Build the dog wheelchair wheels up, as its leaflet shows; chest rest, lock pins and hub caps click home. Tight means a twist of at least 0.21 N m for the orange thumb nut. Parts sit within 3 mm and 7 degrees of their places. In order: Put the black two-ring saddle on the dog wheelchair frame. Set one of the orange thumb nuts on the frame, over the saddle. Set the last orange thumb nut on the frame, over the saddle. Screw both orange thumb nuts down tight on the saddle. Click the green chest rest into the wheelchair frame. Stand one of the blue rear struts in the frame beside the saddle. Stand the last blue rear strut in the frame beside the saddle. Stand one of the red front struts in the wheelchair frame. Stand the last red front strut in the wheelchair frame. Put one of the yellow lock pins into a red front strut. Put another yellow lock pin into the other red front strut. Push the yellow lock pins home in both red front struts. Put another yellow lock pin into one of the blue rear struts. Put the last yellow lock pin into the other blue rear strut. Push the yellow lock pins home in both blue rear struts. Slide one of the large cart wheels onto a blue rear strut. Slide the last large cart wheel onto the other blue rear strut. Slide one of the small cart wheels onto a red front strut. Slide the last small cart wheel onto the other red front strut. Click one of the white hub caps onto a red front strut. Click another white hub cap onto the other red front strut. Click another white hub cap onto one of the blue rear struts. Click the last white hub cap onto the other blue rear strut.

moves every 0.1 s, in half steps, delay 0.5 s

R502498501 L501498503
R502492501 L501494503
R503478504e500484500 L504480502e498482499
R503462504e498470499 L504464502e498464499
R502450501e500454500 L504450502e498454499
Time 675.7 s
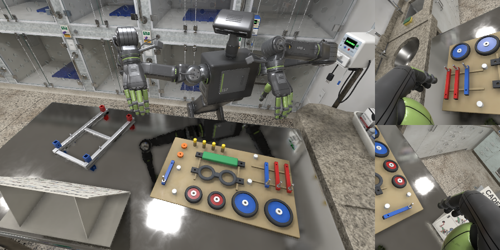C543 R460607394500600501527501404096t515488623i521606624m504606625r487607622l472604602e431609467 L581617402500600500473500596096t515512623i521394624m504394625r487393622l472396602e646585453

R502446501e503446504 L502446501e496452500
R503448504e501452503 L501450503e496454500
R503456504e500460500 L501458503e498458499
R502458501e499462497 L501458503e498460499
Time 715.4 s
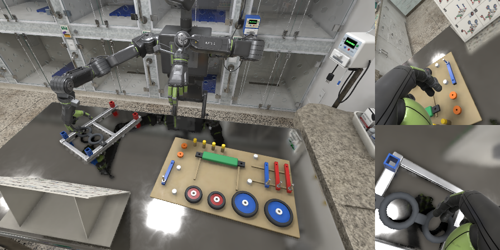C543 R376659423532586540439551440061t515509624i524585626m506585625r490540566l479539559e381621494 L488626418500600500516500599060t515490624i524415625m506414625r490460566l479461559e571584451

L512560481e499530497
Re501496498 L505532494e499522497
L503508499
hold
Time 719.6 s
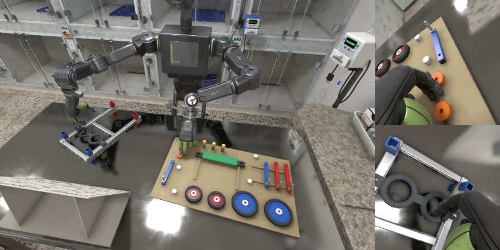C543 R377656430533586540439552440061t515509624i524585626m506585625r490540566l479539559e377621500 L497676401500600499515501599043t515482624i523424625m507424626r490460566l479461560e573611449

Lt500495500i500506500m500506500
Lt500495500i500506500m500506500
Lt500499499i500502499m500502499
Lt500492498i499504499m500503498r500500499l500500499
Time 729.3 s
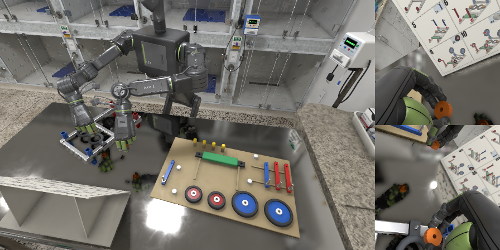C543 R379658411501600500550500413019t515526624i524559626m506561625r490543556l478542550e356630500 L422651382501600500494500600018t516472624i524437625m506439625r490457556l478458551e501598422

hold
hold
hold
hold
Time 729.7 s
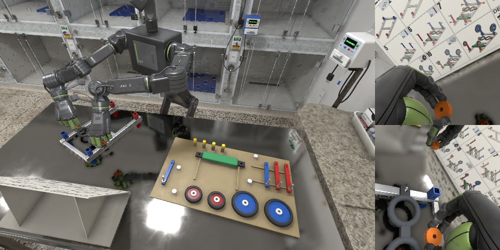C543 R372658414501600500547500412019t515526624i524559626m506561625r490543556l478542550e349630506 L414651383500600500497500600018t516472624i524437625m506439625r490457556l478458551e491598420

hold
hold
hold
R494496512500494500500 L492498516500496500500
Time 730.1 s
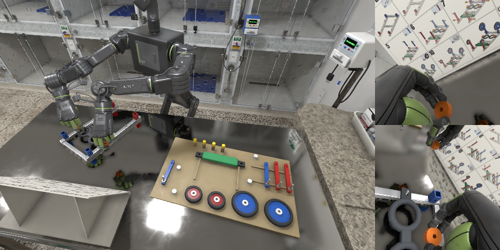C543 R373658414501600500547500412019t515526624i524559626m506561625r490543556l478542550e350630506 L414651383500600500497500600018t515472624i524437625m507439626r490457556l478458551e490598420

R482494522500488500500 L479500532500492500500
R467496539501480498500 L461508554500488500500
R458500552501472498500 L450518571498484499500
R454510555501468498500 L448530577498482499500
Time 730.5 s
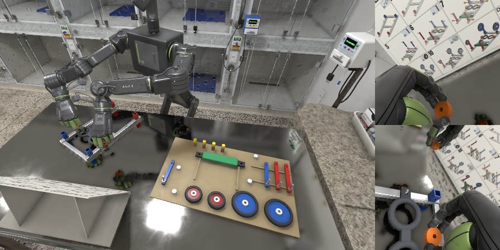C543 R373658414501600500547500412019t515526624i524559626m506561625r490543556l478542550e349630506 L414651383500600500497500600018t515472624i524437625m507439626r490457556l478458551e490598420

R460518552501468498500 L453538570500482500500e428518517
R472518537502476501500 L468538549500486500500
R484514523502484501500 L484528528500492500500
R495506511 L495514513500496500500
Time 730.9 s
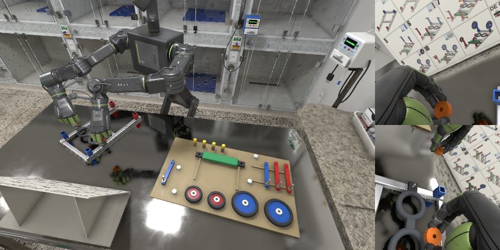C543 R366658421501600501559500420019t515526624i524559626m506561625r490543556l478542550e346631510 L407654393500600499488501599018t515472624i524437625m507439626r490457556l478458551e481599422

Lt503483495
hold
R504498502
hold
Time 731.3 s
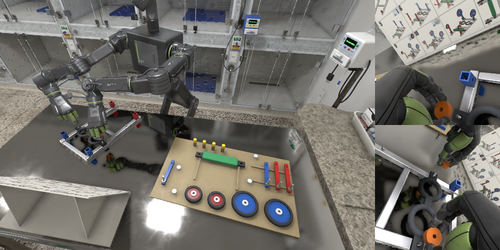C543 R359662430501600502573500432019t515526624i524559626m506561625r490543556l478542550e343632515 L399661404500600499478501597018t515472624i524437625m507439626r490457556l478458551e470603425

hold
R503498499
R504498500 L504498500
R504498500
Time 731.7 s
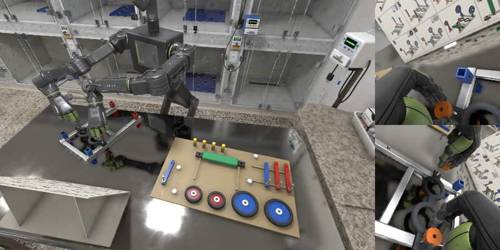C543 R359662430501600502574500433019t515526624i524559626m506561625r490543556l478542550e343632515 L399662405500600499477501597018t515472624i524437625m507439626r490457556l478458551e469603425

hold
hold
hold
R501498503 L502498501
R501500503 L502500501
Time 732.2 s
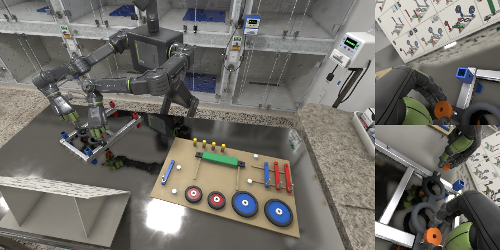C543 R359663430501600502574500433019t515526624i524559626m506561625r490543556l478542550e343633515 L399662405500600499477501597018t515472624i524437625m507439626r490457556l478458551e470603425

R502504501 L502504501499500497500
R502508501 L502508501
R504510502 L500510500499500497500
R501510503 L500508500
R501508503 L501508503498500499500
R502508501t503519495m499493498 L501510503499500497500
R502508501 L502510501499500497500
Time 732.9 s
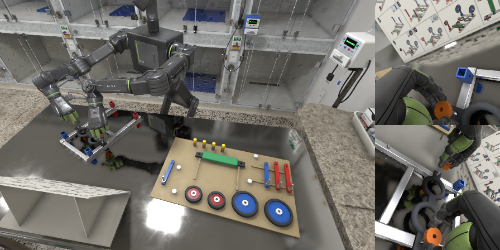C543 R359664429501600502574500432019t515526624i524559626m506561625r490543556l478542550e343633515 L399663405501600499477502597018t515472624i524437625m507439626r490457556l478458551e469604425

R502508501 L503508499
R504508502 L502508501498500499500
R504508502 L502508501
R502508501 L502508501m499507497
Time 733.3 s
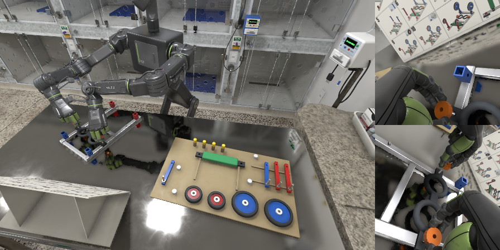C543 R359666430501600502574500433019t515526624i524559626m506561625r490543556l478542550e344634515 L399665404503600498477503597018t515472624i524437625m507439626r490457556l478458551e468605425

R502510501502500501500 L502508501
R503508504 L504508502
R503504504 L504506502
R501504503 L502502501
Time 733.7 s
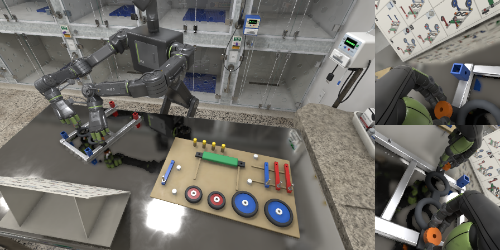C543 R359669430501600502574500433019t515526624i524560626m506561626r490543556l478542550e344635515 L398668404504600497477504597018t515472624i524437625m507439626r490457556l478458551e467607426

L502502501
R502498501500500500500 L502498501
hold
hold
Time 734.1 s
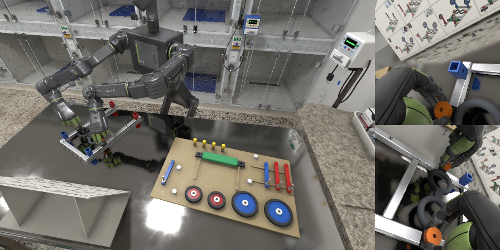C543 R359670430501600503574501433019t516526624i524560626m506561626r490543556l478542550e344636515 L398670404504600497477504597018t515472624i524437625m506439625r490457556l478458551e467608426

hold
Rt501518495
hold
R501498503500502500500 L502498501500502500500
R501498503500524500500 L502498501500524500500
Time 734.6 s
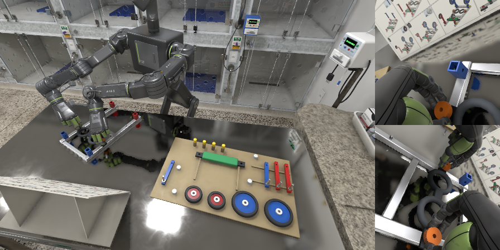C543 R359670429501600502574501433019t515526624i524560626m506561626r490543556l478542550e344636515 L398670404504600497477504597018t515472624i524437625m506439625r490457556l478458551e467608426

R500498500500552500500 L502498501500554500500
R500498500500568500500 L504498502499568502500
R500498500500572500500e491510518 L504498502499572502500e565490482
R500498500500572500500 L504498502500572500500
R500498500500574500500 L503498499500572500500
R499500502500574500500e502506501 L503498499502572501500e558496491
R499500502500572500500 L503498499502572501500
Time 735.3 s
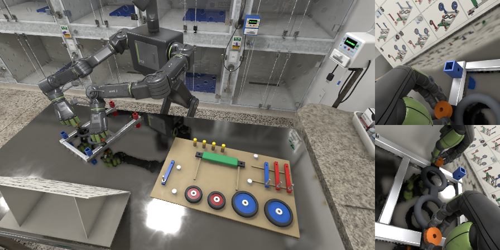C543 R359670429502600502554501416019t515526624i524560626m506561626r490543556l478542550e342639521 L398670404504600496504504600018t516472624i524437625m506440625r490457556l478458551e475607423

R499498502500572500500 L502500501500572500500
R499500502500572500500 L504500502500572500500
R499500502500568500500e516508481 L504500500502568501500e522492500
R499500502502564501500e531510462 L503500499502564501500
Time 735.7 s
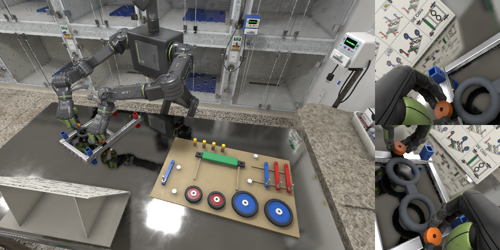C543 R359670429503600501501501400019t515526624i524560626m506561626r490543556l478542550e341641525 L398670404501600495555504583018t516472624i524437625m506440625r490457556l478458551e489605420

R499500502502562501500 L503498499499560502500t500484496i497513496
R499500502500560500500 L503498499499560502500
R499500502501560498500 L501498498502562501500
R498500504503564499500 L501498498502566501500
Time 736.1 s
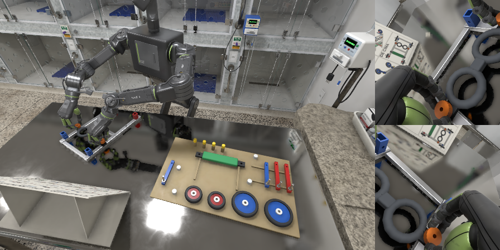C543 R358670429503600499450500414019t515526624i524560626m506561626r490543556l478542550e345643520 L398670404499600495591503542018t517472624i524437625m506440625r490457556l478458551e496604420

R500500504502564501500e537488454 L503498499500564500500
R501500503500540500500 L502498501500542500500
R500500504500514500500 Lt498484495
hold
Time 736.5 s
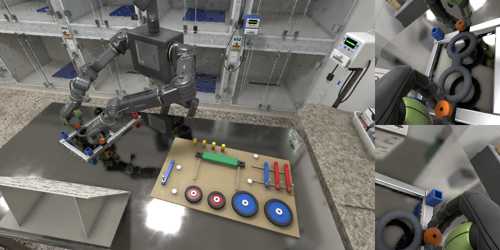C543 R358670429502600497416500446019t515526624i524560626m506561626r490543556l478542550e353645512 L398670404496600496600503497018t517471624i523436626m506440625r490457556l478458551e496610420

hold
R499500502
Rt501514497i499493498m500494498 Lt500488497i499510497m500506498
R499500502500496500500t500505499i500498499m500498499 L502498501500498500500t500496499i500504499m500502499
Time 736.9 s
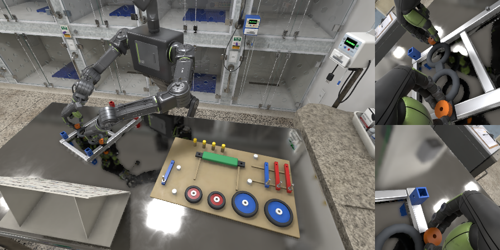C543 R358670429501600497402500480019t514526624i524559626m506561626r490543556l478542550e358644506 L398670404495600498592504461018t517471624i523436626m506439625r490457556l478458551e491614420

R501500503500490500500t500499500i500501500m500501500 L502498501502492501500t500501500i500499500m500499500
R503500504501468503500t500497500i500504500m500504500 L501500503503468499500t500503500i499497500m500497500e519480498
R504498505501444507500t500496500i499505500m500505500 L499500502505442498500t500505500i499495500m500495500
R506496505500432509500t500489499i500516499m500514499r500498504l501498504e457496545 L498498504506432501500t500511500i500489499m500486499r500502504l501502502
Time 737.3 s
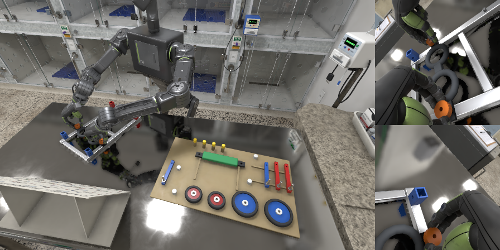C543 R358670429501600497402500480019t515526624i524560626m506561626r490543556l478542550e358644505 L398670404495600498592504461018t515471624i523436626m506439626r490457556l478458551e491614420

R506496505499434506500t500493500i500513500m500511500r500499504l501497504e458492544 L499498506504436502500t500507500m500489499l500501503
R503496504499440502500t500499500i500507500r500498507l500499504 L499498506502440501500i501495500r500502507l500502505
R499498502500444500500m501501500l500500502 L500498504501442498500i501500500m500499500e493478501
R499498502498444499500r500500504l500500502 L499496502501444498500r500500504e496508500
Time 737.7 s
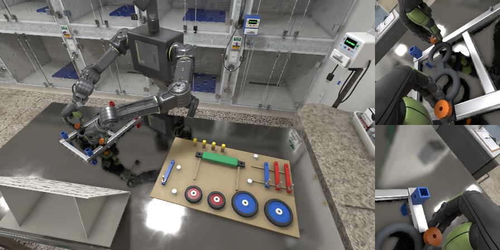C543 R358671429499600498409498458027t515523625i524563626m506565626r490543556l478542550e353644510 L398670403496600499599504484025t515475624i523433626m506435626r490457556l478458551e495611420

R499498502499438497500r500500502 L499498502500438500500r500500502l500500502e489522499
R499496502499430497500r500500502l501500502 L500498500500428500500r500500502
R499494502498424499500r500500502 L499496502500422500500r500500502l501500502
R501498503498418499500l501500502 L498498504498418499500
